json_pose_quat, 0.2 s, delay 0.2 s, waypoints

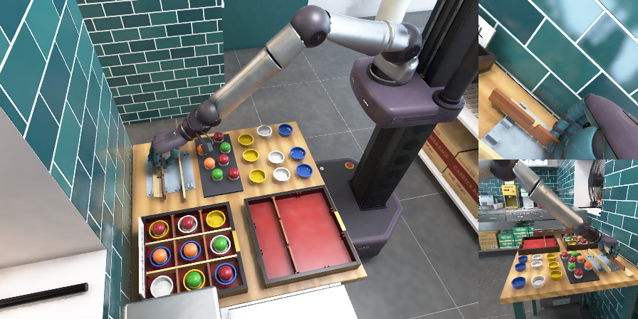R 817 154 43, 31 2 -95, 93 19 31, 0, tips 15 38 124, 21 54 125, 4 53 125, -12 52 122, -28 51 110. Base. Camera 659 815 831, -8 -64 -77, -99 13 0
{"arm": {"position": [0.817, 0.154, 0.043], "rotation": [0.113, 0.625, 0.764, 0.108], "gripper": 0.000, "thumb": [0.015, 0.038, 0.124], "index": [0.021, 0.054, 0.125], "middle": [0.004, 0.053, 0.125], "ring": [-0.012, 0.052, 0.122], "little": [-0.028, 0.051, 0.110]}, "base": [0.000, 0.000, 0.000]}

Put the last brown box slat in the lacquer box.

{"arm": {"position": [0.815, 0.155, 0.066], "rotation": [0.113, 0.620, 0.769, 0.105], "thumb": [0.017, 0.053, 0.118], "index": [0.020, 0.046, 0.122], "middle": [0.004, 0.050, 0.124], "ring": [-0.012, 0.050, 0.121], "little": [-0.028, 0.052, 0.110]}, "base": [0.000, 0.000, -0.001]}
